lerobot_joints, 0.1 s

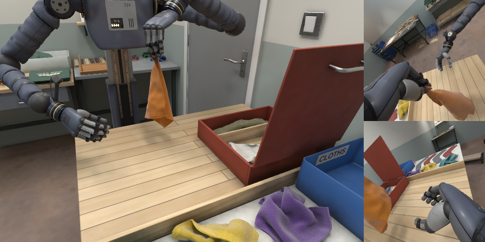R joints -6 49 -23 105 108 -24 1, 440 -158 936, -1 90 -43, 100 1 0, 47, tips 15 16 124, 21 78 126, 4 78 125, -13 78 121, -28 80 109. L joints 71 41 -60 121 83 -69 4, 436 34 1163, 3 -9 -100, -32 94 -9, 0, tips 12 -46 123, 23 -51 126, 4 -50 127, -12 -47 122, -28 -49 109. Torso joints 809. Base. Camera 1165 -195 1304, -81 37 -46, 41 91 1
{"right_j1.pos": -6.0, "right_j2.pos": 48.8, "right_j3.pos": -23.4, "right_j4.pos": 105.4, "right_j5.pos": 107.8, "right_j6.pos": -23.7, "right_j7.pos": 1.2, "right_grip.pos": 49, "right_thumb_x.pos": 15.0, "right_thumb_y.pos": 15.5, "right_thumb_z.pos": 124.1, "right_index_x.pos": 21.2, "right_index_y.pos": 77.9, "right_index_z.pos": 125.6, "right_middle_x.pos": 3.5, "right_middle_y.pos": 78.0, "right_middle_z.pos": 125.2, "right_ring_x.pos": -12.8, "right_ring_y.pos": 78.5, "right_ring_z.pos": 121.3, "right_little_x.pos": -27.9, "right_little_y.pos": 80.3, "right_little_z.pos": 109.3, "left_j1.pos": 71.3, "left_j2.pos": 41.1, "left_j3.pos": -60.4, "left_j4.pos": 121.0, "left_j5.pos": 83.0, "left_j6.pos": -69.5, "left_j7.pos": 4.4, "left_grip.pos": 0, "left_thumb_x.pos": 11.7, "left_thumb_y.pos": -45.5, "left_thumb_z.pos": 122.8, "left_index_x.pos": 22.9, "left_index_y.pos": -50.9, "left_index_z.pos": 125.9, "left_middle_x.pos": 3.7, "left_middle_y.pos": -50.3, "left_middle_z.pos": 127.4, "left_ring_x.pos": -12.1, "left_ring_y.pos": -47.5, "left_ring_z.pos": 122.0, "left_little_x.pos": -27.9, "left_little_y.pos": -49.3, "left_little_z.pos": 109.3, "t1.pos": 809.0, "forward.pos": 0.0, "left.pos": 0.0, "turn_left.pos": 0.0}

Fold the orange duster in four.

{"right_j1.pos": -6.0, "right_j2.pos": 48.8, "right_j3.pos": -23.4, "right_j4.pos": 105.4, "right_j5.pos": 107.9, "right_j6.pos": -23.7, "right_j7.pos": 1.1, "right_grip.pos": 50, "right_thumb_x.pos": 15.1, "right_thumb_y.pos": 15.3, "right_thumb_z.pos": 124.1, "right_index_x.pos": 21.2, "right_index_y.pos": 78.0, "right_index_z.pos": 125.6, "right_middle_x.pos": 3.6, "right_middle_y.pos": 78.1, "right_middle_z.pos": 125.2, "right_ring_x.pos": -12.8, "right_ring_y.pos": 78.5, "right_ring_z.pos": 121.2, "right_little_x.pos": -27.9, "right_little_y.pos": 80.5, "right_little_z.pos": 109.3, "left_j1.pos": 71.0, "left_j2.pos": 40.0, "left_j3.pos": -59.6, "left_j4.pos": 117.7, "left_j5.pos": 89.7, "left_j6.pos": -70.3, "left_j7.pos": -6.7, "left_grip.pos": 0, "left_thumb_x.pos": 19.5, "left_thumb_y.pos": -76.8, "left_thumb_z.pos": 105.3, "left_index_x.pos": 18.0, "left_index_y.pos": -28.0, "left_index_z.pos": 114.2, "left_middle_x.pos": 5.1, "left_middle_y.pos": -36.5, "left_middle_z.pos": 119.7, "left_ring_x.pos": -12.1, "left_ring_y.pos": -48.3, "left_ring_z.pos": 122.0, "left_little_x.pos": -27.8, "left_little_y.pos": -50.0, "left_little_z.pos": 109.3, "t1.pos": 809.0, "forward.pos": 0.2, "left.pos": 0.0, "turn_left.pos": 0.0}
